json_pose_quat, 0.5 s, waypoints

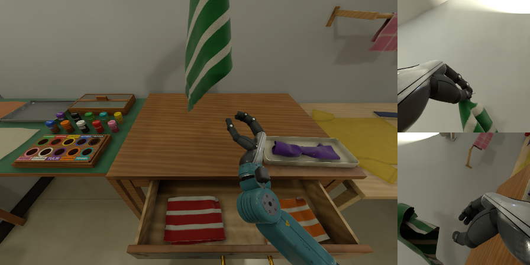R 512 -102 1055, 75 57 33, 61 -79 0, 28, tips 15 27 123, 21 69 125, 4 70 125. L 616 -28 1483, 79 -30 -53, -58 -10 -81, 0, tips 16 -46 124, 23 -52 126, 3 -44 124. Base. Head 0 42. Camera 177 0 1307, 74 0 -67, 0 -100 0
{"right": {"position": [0.512, -0.102, 1.055], "rotation": [0.262, -0.547, -0.184, -0.773], "gripper": 0.028, "thumb": [0.015, 0.027, 0.123], "index": [0.021, 0.069, 0.125], "middle": [0.004, 0.070, 0.125]}, "left": {"position": [0.616, -0.028, 1.483], "rotation": [0.211, -0.598, 0.638, -0.436], "gripper": 0.000, "thumb": [0.016, -0.046, 0.124], "index": [0.023, -0.052, 0.126], "middle": [0.003, -0.044, 0.124]}, "base": [0.000, 0.000, 0.000], "head": [0.001, 0.734]}

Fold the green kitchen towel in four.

{"right": {"position": [0.546, -0.071, 1.068], "rotation": [0.247, -0.541, -0.170, -0.786], "gripper": 0.034, "thumb": [0.015, 0.022, 0.124], "index": [0.021, 0.071, 0.125], "middle": [0.004, 0.072, 0.125]}, "left": {"position": [0.616, -0.027, 1.482], "rotation": [0.211, -0.600, 0.639, -0.432], "thumb": [0.019, -0.074, 0.110], "index": [0.019, -0.031, 0.116], "middle": [0.006, -0.037, 0.119]}}
